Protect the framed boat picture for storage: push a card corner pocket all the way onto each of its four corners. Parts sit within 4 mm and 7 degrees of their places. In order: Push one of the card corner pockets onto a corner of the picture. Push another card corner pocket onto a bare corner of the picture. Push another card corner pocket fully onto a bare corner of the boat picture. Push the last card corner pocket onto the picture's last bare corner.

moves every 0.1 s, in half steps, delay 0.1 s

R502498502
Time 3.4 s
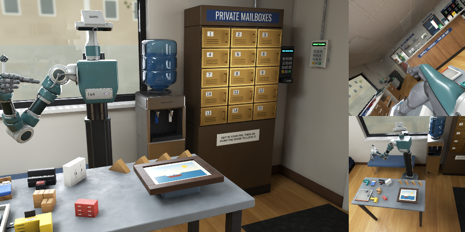C513 R360529532599505484486481403096t515488623i521606624m504606625r487607622l472604602e306600611

hold
Ri501500500r500489501l500498501
Ri502500500m501500500r500458494l502476507
Ri502500500m502500500r502437467l506446496
Rm502500500r503450448l507439468
Rr502477457l505462455
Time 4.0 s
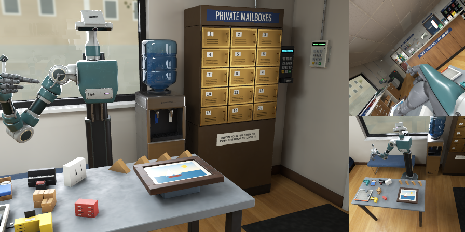C513 R360529532599505484486481403096t515488623i523605624m505606625r488550602l476562605e306600611

Rl501489465
Rl500500486
Ri500498501r500501495l500501494
R506490512502494500500t500506501i500491501m500494500
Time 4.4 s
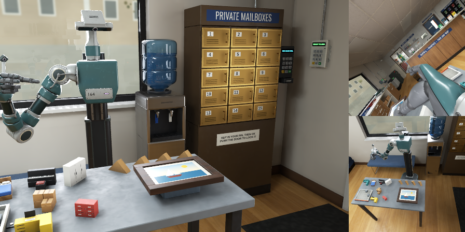C513 R360529532599505484486481403096t515488623i523605624m506606625r490539570l478538563e306600611

R511474525507488504500t500511501i500486501m500488500
R521454535513478505500t500511501i501488500m500488500
R533440542517472506500t500512500i501490500m500488500
R547436544521470507500t500513500i500490500m500488500
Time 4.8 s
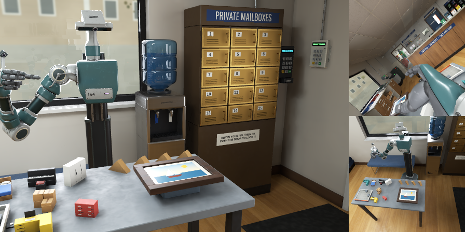C513 R363523537600508495496487401079t515499624i524591625m506594625r490540566l478539560e299592605

R561438540524470510500t500512500i500495500m500489500
R574442535526472512500t500506500i500496500m500495500
R585448532527476514500t500501500i500499500m500499500e466386433
R594458528529480517500t500508499i500494499m500496499r500500498l501500498e485390429
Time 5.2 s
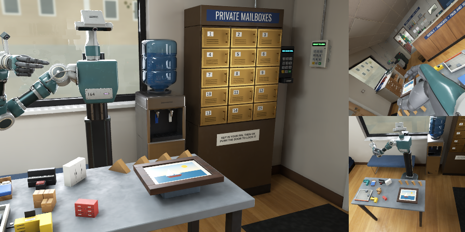C513 R375512545598513517516505401057t515511624i524583626m506583625r490540566l478539560e290570592

R597468524529484519500t500501500i500499500m500498500r500500499l501500500e522412413
R602478521526488520500t500507500i500496500m500496500l500500499e553430403
R610488521526490522500t500497500i500502500m500501500r500500501l500500501e574440400
R616498522527494525500i500501500
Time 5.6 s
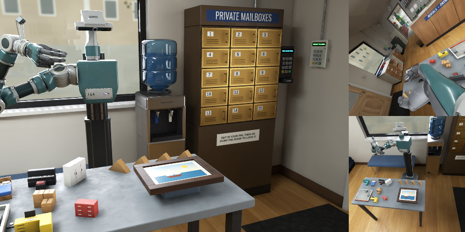C513 R394507550593522531524527407049t515516624i524580625m506580625r490540565l479539559e299554573

R615508526524496528500t500496500
R610520529522500532500
R604532530519502533500
R596544530519506535500
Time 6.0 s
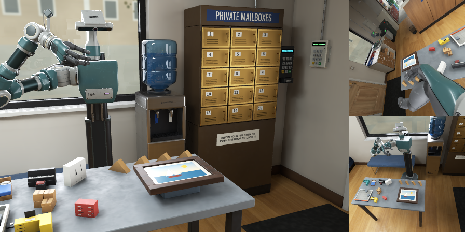C513 R417510555586534537519547414054t515512624i524581625m506582625r490540566l479539560e318542558

R587554530514508536500
R580564528512510538500
R572572527508510537500
R562580524506512538500
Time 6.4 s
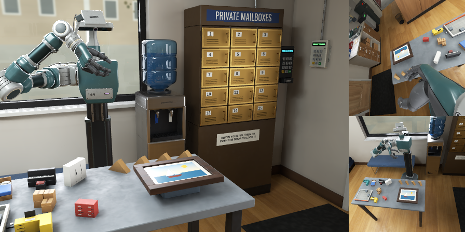C513 R434522560578551537500558419055t515512624i524581625m506582625r490540566l479539560e335534551

R552588522502512537500
R543596518497512538500
R534602512493512537500e546476496
R524604501488512536500e539470499
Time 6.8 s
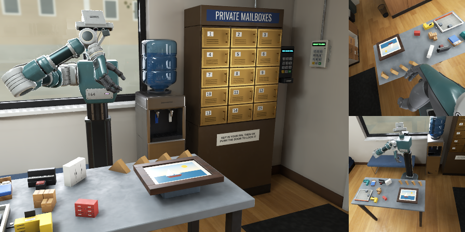C513 R443541563564570531479556420055t515512624i524581625m506582625r490540566l479539560e348530549

R514606491485510531500e531484499
R508604483481508529500
R500606471478508526500
R495598460473508520500
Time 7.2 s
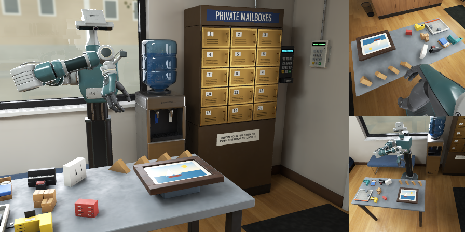C513 R445563560549585519463540416055t515512624i524581625m506582625r490540566l479539560e355529549

R489592448470506514500
R487584440467504509500
R485578429466504505500
R484566425467502499500
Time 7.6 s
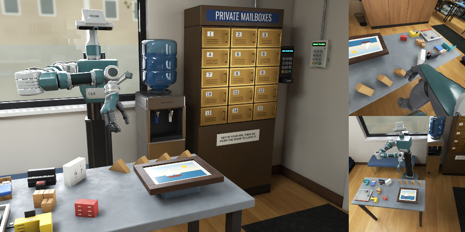C513 R442582548541591499457518412055t515512624i524581625m506582625r490540566l479539560e354534549

R485552429470500495500
R489536440475500494500
R493524457481500494500
R498514475489500495500
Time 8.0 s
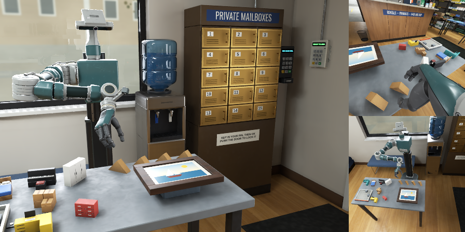C513 R439592533544588481457502410055t515512624i524581625m506582625r490540566l479539560e349538549

R500506490
hold
hold
hold
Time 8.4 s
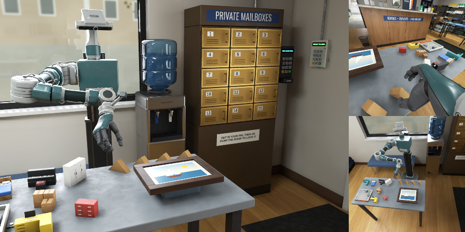C513 R439593531545587479457500410055t515512624i524581625m506582625r490540566l479539560e349539549

hold
hold
R501498504
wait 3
R502518498498502500500t500506500i500495500m500496500
R502542492
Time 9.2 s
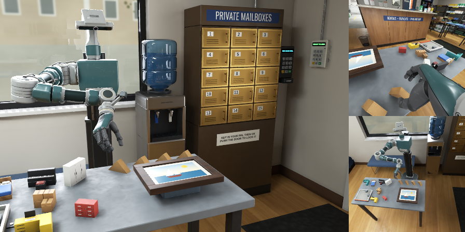C513 R439593531545587479457500410054t515512624i524581625m506582625r490540566l479539560e349540549

R509566490498502500500i500495500m500496500
R515576489t500504500i500495500m500496500
R518566492t500504500i500495500m500496500
R513548495i500495500m500496500
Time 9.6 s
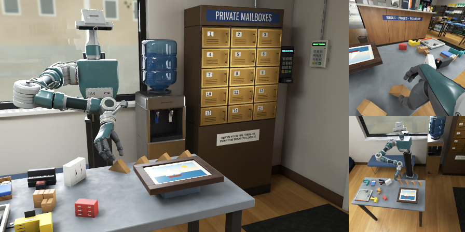C513 R441607529545586477456499410042t515519624i524574625m506576625r490540566l479539560e352547550

R509528498t500504500i500495500m500496500
R504518501t500504500i500495500m500496500
Rt500504500i500495500m500496500
Rt500504500i500495500m500496500
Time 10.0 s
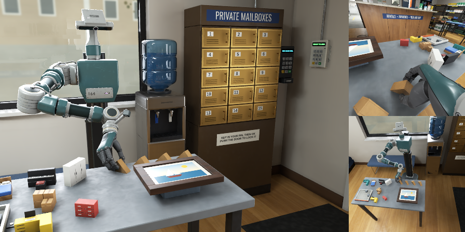C513 R442612528545586477456499410031t515523624i524568625m506571625r490540566l479539560e353550551

Rt500504500i500495500m500496500
Rt500504500i500495500m500496500
R502492502t500499500i500500499m500496501
R502480502m500496501
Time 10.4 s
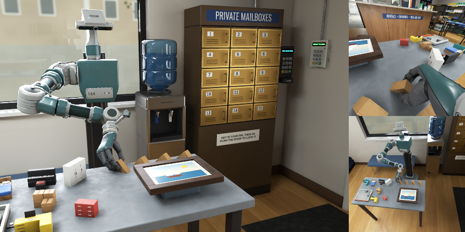C513 R442612528545586477456499410025t515525625i524564626m506566625r490540566l479539560e353549551

R502456502m500495500
R502438502t500503499m500499499
R502438502t500509499i499498500m500498499r500500499l500500499
R502454502t500513497i499495499m500497498r500500497l501500497
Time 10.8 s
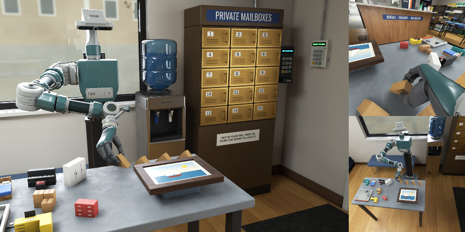C513 R442603528545586477456499410025t515524624i524565625m506564626r490540566l479539560e352544550

R502474502t500513497i499494499m500494497
Rt501511497r500500497l501501497
R502498502m500493498r500500497l501500497
hold
